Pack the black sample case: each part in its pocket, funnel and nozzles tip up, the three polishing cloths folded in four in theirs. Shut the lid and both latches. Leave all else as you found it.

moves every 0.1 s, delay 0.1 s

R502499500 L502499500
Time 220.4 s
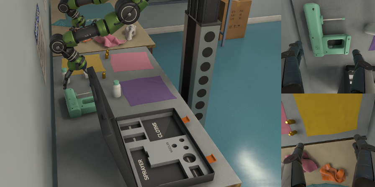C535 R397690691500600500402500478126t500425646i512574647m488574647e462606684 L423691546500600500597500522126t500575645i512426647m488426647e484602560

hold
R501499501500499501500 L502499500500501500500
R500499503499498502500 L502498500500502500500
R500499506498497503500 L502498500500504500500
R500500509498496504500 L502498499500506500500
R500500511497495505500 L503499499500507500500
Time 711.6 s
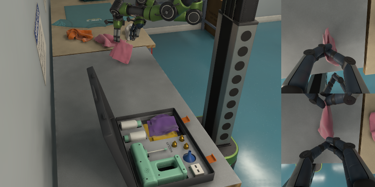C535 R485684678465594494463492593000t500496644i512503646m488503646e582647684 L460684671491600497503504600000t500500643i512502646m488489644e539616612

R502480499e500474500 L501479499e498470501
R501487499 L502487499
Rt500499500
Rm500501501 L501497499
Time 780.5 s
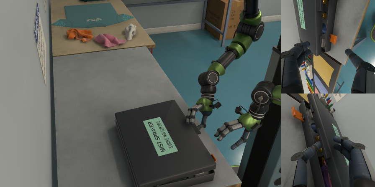C535 R556701480445527421446416509027t500477645i512522647m488521647e632631578 L584697451432571480568571520092t500555646i512446647m488446647e678619414

Rt500502500
hold
hold
R500501500
R500503500500500501500
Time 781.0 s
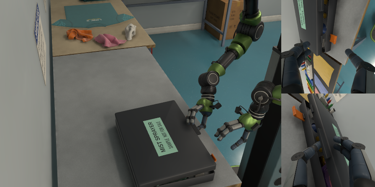C535 R556702480445526421447416509027t500477646i512522647m488521647e632631578 L584697451432571480568571520092t500555646i512446647m488446647e678619414

R500505500
R500506500500500502500
R500506500
R501506500500500502500
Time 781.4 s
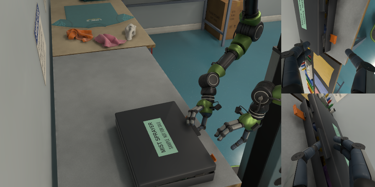C535 R556703480445526420448415509027t500477646i512522647m488521647e632631578 L584697451432571480568571520092t500555646i512446647m488446647e678619414

R501506501
R500506500
R500506500501500501500
R500506500
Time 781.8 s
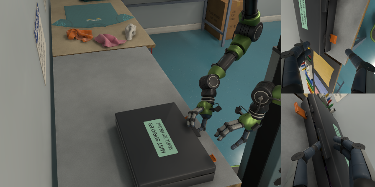C535 R556705480445525421449414509027t500477646i512522647m488521647e631632578 L584697451432571480568571520092t500555646i512446647m488446647e678619414

R501505500501500502500
R501505500
R502503501
R504502502
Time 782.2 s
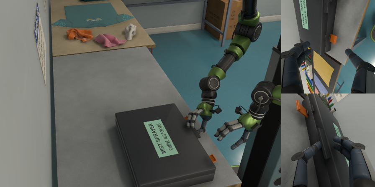C535 R556707480444525421451413508027t500478646i512522647m488521647e630632578 L584697451432571480568571520092t500555646i512446647m488446647e678619414

R507501503
R510500503t500499500
R512499504
R513499504
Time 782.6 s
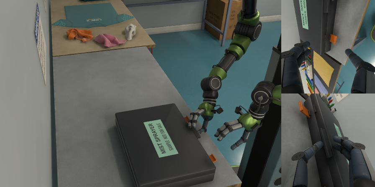C535 R558707481444525421451413508026t500478646i512522647m488521647e630631579 L584697450432571480568571520092t500555646i512446647m488446647e678619414

R513499505
R513498505
R513496507
R513495509
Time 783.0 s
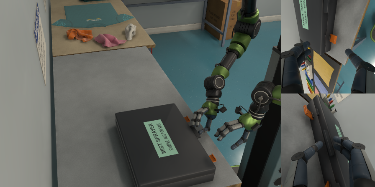C535 R563707482444525421451413508027t500477646i512522647m488521647e630630583 L584697451432571480568571520092t500555646i512446647m488446647e678619414

R511495510
R509495509
R506497506
hold
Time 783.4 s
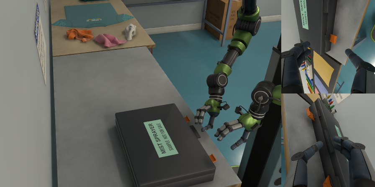C535 R566705485444525421451413508027t500477646i512522647m488521647e632628587 L584697451432571480568571520092t500555646i512446647m488446647e678619414

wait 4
R499500500
hold
hold
hold
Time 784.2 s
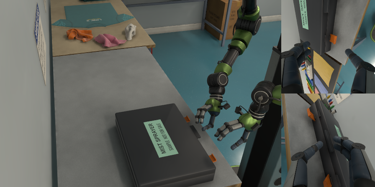C535 R566705486444525421451413508027t500477646i512522647m488521647e632628588 L584697451432571480568571520092t500555646i512446647m488446647e678619414

Rt500496500i500504500m500504500 L497503500
R501499502t500488500i500512500m500512500 L494506499
R502498504t500480500i500520500m500520500 L490511499
R503497507t500475500i500525500m500525500 L488514498
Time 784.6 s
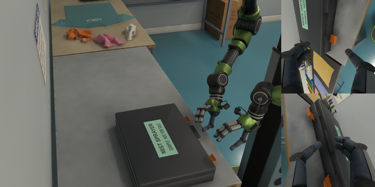C535 R566705486444525421451413508041t500470646i512528647m488528647e632628588 L583698450432571480568571520092t500555646i512446647m488446647e678619415

R503497510t500478500i500523500m500523500 L486516498
R503497512501501499500m500515499 L485517498
R502497513502501498500 L485517497
R501496513504502498500 L485517497
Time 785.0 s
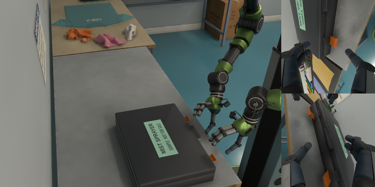C535 R567704489444525421450414507090t500446646i512553647m488553647e635626589 L578703450432571480568571520092t500555646i512446647m488446647e678622422

R499498513505503497500 L486517497
R497499513507504497500 L486516498
R495500511508504496500 L486512497
R493501511509505496500 L487508497
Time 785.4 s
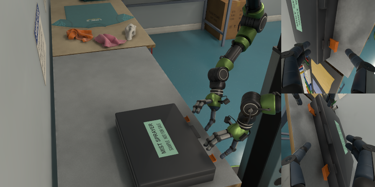C535 R567704493442532425448415504092t500445646i512554647m488554647e639625589 L574709449432571480568571520092t500555646i512446647m488446647e675625428

R492501511509506496500 L487505497
R492502511510506496500 L488503497
R493501510510506496500 L488502497
R493501510510506496500 L488501496
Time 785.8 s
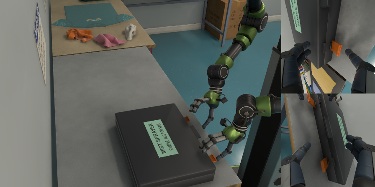C535 R565704497440542432444417498092t500445646i512554647m488554647e640624589 L570711448432571480568571520092t500555646i512446647m488446647e673627432

R493501510510506496500 L488501496
R493501510510506497500 L488500497
R493500510510506497500 L489500497
R493500510510506497500 L491499498
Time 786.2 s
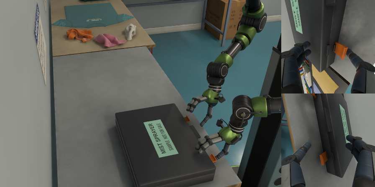C535 R562705500438551441441420493092t500445646i512554647m488554647e639625590 L566711447432571480568571520092t500555646i512446647m488446647e671629435

R494500509510507497500 L494497498
R494500509510507497500 L497495499
R495500509510507498500 L499493500
R495500509510506498500 L500492500
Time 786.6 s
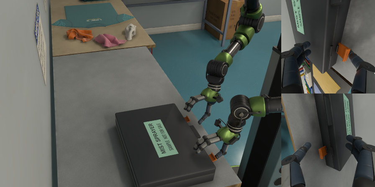C535 R560705503436559451437423489092t500445646i512554647m488554647e636625590 L564710446432571480568571520093t500556646i512446647m488446647e669629437

R496499509510506498500 L500492500
R496499509510507498500 L500492500
R496499508510507498500 L499493500
R496499508510507499500 L498493499
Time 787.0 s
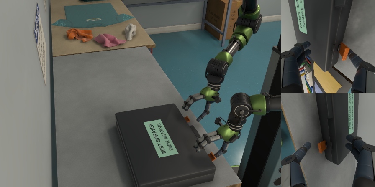C535 R559705506434565462435426485092t500445646i512554647m488554647e633626590 L564707446432571480568571520093t500556646i512446647m488446647e670629437

R496500507510506499500 L498493499
R496501507509506499500 L497493499
R496502506507505499500 L497493499
R495504506506504500500 L496493499
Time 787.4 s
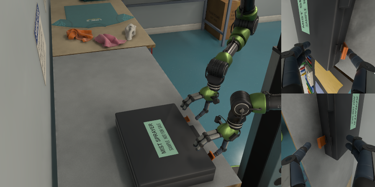C535 R558706509433569474433428482092t500445646i512554647m488554647e630628589 L563705446432571480568571520093t500556646i512446647m488446647e670629437

R495505505504503500500 L495493499
R495506504503503500500 L495494499
R495506502 L495495499
R496506501 L495496499
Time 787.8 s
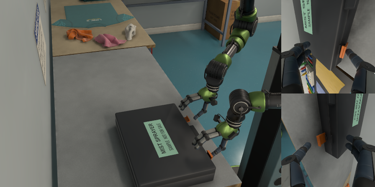C535 R556707511432570480432429481092t500445646i512554647m488554647e628629587 L562703445432571480568571520093t500556646i512446647m488446647e670629438

R497505501 L495496498
R498504501 L495497498
L496497498
L496497499
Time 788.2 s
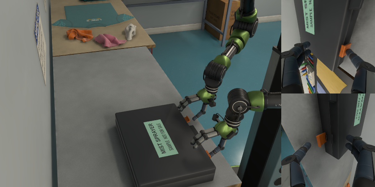C535 R555709511432570480432429481092t500445646i512554647m488554647e628630585 L560702445432571480568571520093t500556646i512446647m488446647e669630439

L496498499
hold
L497499499
L497500499t500495501
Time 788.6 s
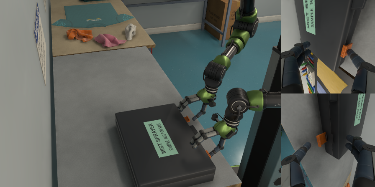C535 R555709511432570480432429481092t500445646i512554647m488554647e628630585 L560702445432571480568570520096t500559645i512446647m488446647e668630439

Lt500494501
Lt500493501
hold
Lt500492501
Lt500491501
hold
Lt500491501
Lt500490501
hold
Lt500490501
R499500500 Lt500489501
R497501499 L498499500
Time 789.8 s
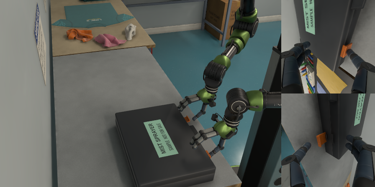C535 R555709511432570480432429481092t500445646i512554647m488554647e628630585 L560702445433572480569570520095t500558645i512446647m488446647e668630439

R495502498 L500498500
R493504498 L502498501t500489502
R491505497 L504498501
R490505497 L506498502t500490501
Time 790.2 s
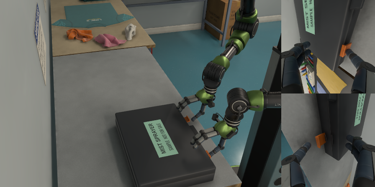C535 R554710511432570480432429481092t500445646i512554647m488554647e628630584 L560702445433571480569570520092t500555646i512446647m488446647e668630439

R489504497 L507498502
R489503497 L508499503t500495500
R489501497 L508499503t500498500
R488501497 L509499503t500502500
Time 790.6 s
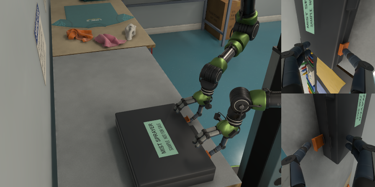C535 R550711510432570480432429481092t500445646i512554647m488554647e628631581 L563701446432571480568571520084t500547646i512446647m488446647e670629437

R488500497 L510498502t500507500
R490499497 L511497502t500507500
R493498498 L511496503t500506499
R496495498 L511495503
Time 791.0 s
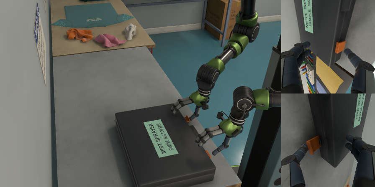C535 R547711509432571480432429481093t500444646i512554647m488554647e627633578 L566701446432571480568571520090t500553646i512446647m488446647e672628435

R498494500 L512495503
R499492500t500501500 L512496503
R500492500 L511496503
R500493500 L509496503
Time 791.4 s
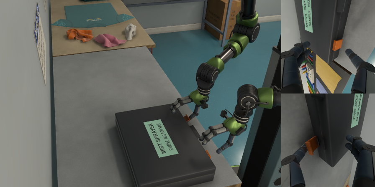C535 R546709508432571480432429481093t500444646i512554647m488554647e627633577 L569699447432571480568571520093t500556645i512446647m488446647e675626433

R500493500 L507497502
R500492500
R499492500
R499492500
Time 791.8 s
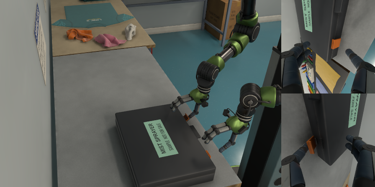C535 R546707508432570480432429481093t500444646i512554647m488554647e628632578 L571699448432571480568571520093t500556645i512446647m488446647e676625430

R498493500
R497493499
R496493499
R496494499
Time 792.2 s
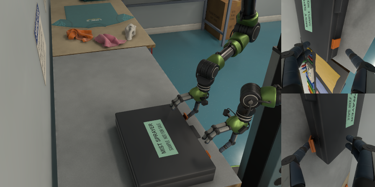C535 R545705508432570480432429481093t500444646i512554647m488554647e628632577 L571698448432571480568571520093t500556645i512446647m488446647e677625430

R496494499
R495495499
R495495499t500501499
R495496499
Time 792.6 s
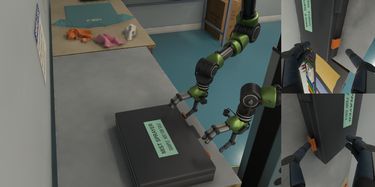C535 R544703508432571480432429481093t500444646i512554647m488554647e628633577 L571698448432571480568571520093t500556645i512446647m488446647e677625430

R496497499
R497498499t500499500
R497499499
Rt500500501
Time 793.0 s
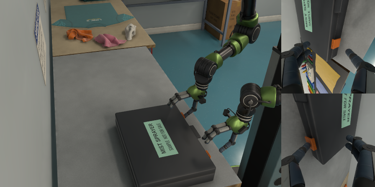C535 R543702507432571480432429481094t500444645i512554647m488554647e628633576 L571698448432571480568571520093t500556645i512446647m488446647e677625430

R497500499
Rt500502501
hold
Rt500503501
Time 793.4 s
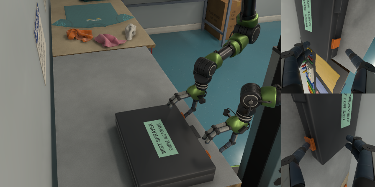C535 R542702507432571480432429481095t500442645i512554647m488554647e627633575 L572698448432571480568571520093t500556645i512446647m488446647e677625430

Rt500504501
hold
Rt500504501
Rt500504501
hold
Rt500505501
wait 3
Rt500505500
L499500500
Rt500506500
hold
hold
R499499500t500496502i500508500m500509500 Lt500508500i500491500m500491500
R500499500t500486502i500517500m500516501 L500498500t500517500i500483500m500483500
R504499501t500484502i500514501 L502496501m500485500
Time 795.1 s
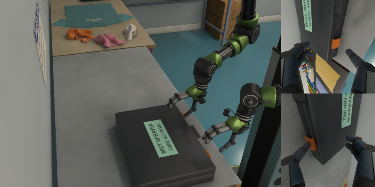C535 R542702507432571481432430481096t500443645i512556647m488556647e627633575 L571698448432571480568571520096t500557646i512444647m488444647e676625430

R508499502t500485498i500511499m500511499 L503494501t500511500i500489499m500488499
R511498504t500493498i500505499 L505493501t500505500
R512497504 L506493501
R513495504 L506492501
